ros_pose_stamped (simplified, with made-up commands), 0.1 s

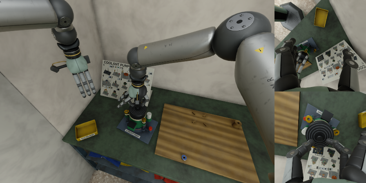R 565 -9 1085, 0 1 -100, -2 100 1, 32, tips 0 -26 145, 23 103 129, 0 24 146, -23 103 129. L 586 246 1225, -1 0 -100, 87 49 0, 126, tips 0 76 145, 23 -74 147, 0 -74 147, -23 -74 147. Base. Head -1 45. Camera 138 0 1617, 70 -1 -71, -2 -100 0
right_pose: {position: {x: 0.5651, y: -0.0094, z: 1.0846}, orientation: {x: 0.012, y: -1.000, z: -0.006, w: 0.002}}
right_gripper: {position: 0.0320}
right_thumb: {thumb_x: 0.0000, thumb_y: -0.0260, thumb_z: 0.1449}
right_index: {index_x: 0.0230, index_y: 0.1026, index_z: 0.1291}
right_middle: {middle_x: 0.0000, middle_y: 0.0237, middle_z: 0.1465}
right_ring: {ring_x: -0.0230, ring_y: 0.1026, ring_z: 0.1291}
left_pose: {position: {x: 0.5865, y: 0.2464, z: 1.2253}, orientation: {x: -0.504, y: -0.864, z: 0.001, w: 0.004}}
left_gripper: {position: 0.1261}
left_thumb: {thumb_x: 0.0000, thumb_y: 0.0757, thumb_z: 0.1449}
left_index: {index_x: 0.0230, index_y: -0.0741, index_z: 0.1465}
left_middle: {middle_x: 0.0000, middle_y: -0.0741, middle_z: 0.1465}
left_ring: {ring_x: -0.0230, ring_y: -0.0741, ring_z: 0.1465}
base: {forward: 0.0000, left: 0.0000, turn_left: 0.000}
head: {pan: -0.019, tilt: 0.786}

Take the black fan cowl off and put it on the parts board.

right_pose: {position: {x: 0.5665, y: -0.0113, z: 1.0647}, orientation: {x: 0.012, y: -1.000, z: -0.007, w: 0.002}}
right_thumb: {thumb_x: 0.0000, thumb_y: -0.0261, thumb_z: 0.1446}
right_index: {index_x: 0.0230, index_y: 0.1031, index_z: 0.1285}
right_middle: {middle_x: 0.0000, middle_y: 0.0239, middle_z: 0.1463}
right_ring: {ring_x: -0.0230, ring_y: 0.1031, ring_z: 0.1285}
left_pose: {position: {x: 0.5869, y: 0.2464, z: 1.2251}, orientation: {x: -0.504, y: -0.864, z: 0.001, w: 0.004}}
base: {forward: -0.0001, left: 0.0001, turn_left: 0.000}
